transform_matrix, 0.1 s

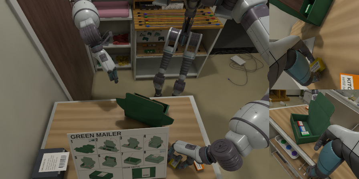R 590 -278 161, -11 9 -99, 65 76 0, 36, tips 21 19 153, 22 97 155, 9 55 93. L 857 184 33, 40 -13 -91, 30 95 0, 16, tips 22 -33 152, 23 -84 154, 9 -54 87. Base. Camera 1091 73 818, -56 -24 -79, -40 91 1
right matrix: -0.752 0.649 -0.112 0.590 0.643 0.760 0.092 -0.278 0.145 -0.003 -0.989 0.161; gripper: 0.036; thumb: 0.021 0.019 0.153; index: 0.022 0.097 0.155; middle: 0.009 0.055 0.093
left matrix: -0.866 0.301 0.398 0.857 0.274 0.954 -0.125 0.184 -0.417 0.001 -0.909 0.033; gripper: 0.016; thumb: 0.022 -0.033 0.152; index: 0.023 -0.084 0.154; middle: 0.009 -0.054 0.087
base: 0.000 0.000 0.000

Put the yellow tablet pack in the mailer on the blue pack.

right matrix: -0.751 0.651 -0.112 0.591 0.644 0.759 0.091 -0.278 0.144 -0.004 -0.990 0.161; index: 0.022 0.096 0.155; middle: 0.009 0.054 0.092
left matrix: -0.868 0.297 0.399 0.856 0.271 0.955 -0.122 0.184 -0.417 0.002 -0.909 0.065; gripper: 0.001; thumb: 0.023 -0.045 0.150; index: 0.025 -0.070 0.151; middle: 0.009 -0.054 0.083
